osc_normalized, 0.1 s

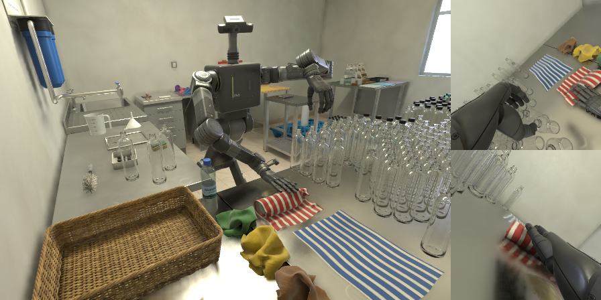R 507 -125 -8, 56 -10 -82, 82 -9 57, 30, tips 56 104 74, 27 144 96, 4 154 102, -17 145 98, -40 123 85. L 503 54 363, 0 0 -100, -97 22 0, 46, tips 15 -16 125, 21 -77 125, 4 -78 126, -13 -78 122, -28 -80 109. Base. Camera 1121 -834 604, -77 52 -38, 57 82 -4

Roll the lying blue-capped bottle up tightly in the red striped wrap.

[0.029, -0.004, 0.000, 0.000, 0.000, 0.000, 0.38, 0.000, 0.000, 0.000, 0.000, 0.000, 0.000, 0.000, 0.000, 0.000, 0.000, 0.000, 0.000, 0.000, 0.000, 0.000, 0.000, 0.000, 0.000, 0.000, 0.000, 0.000, 0.04, 0.000, 0.000, 0.000, 0.000, 0.000, 0.000, 0.000, 0.000, 0.000, 0.000, 0.000, 0.000, 0.000, 0.000, 0.000, 0.000, 0.000, 0.000]
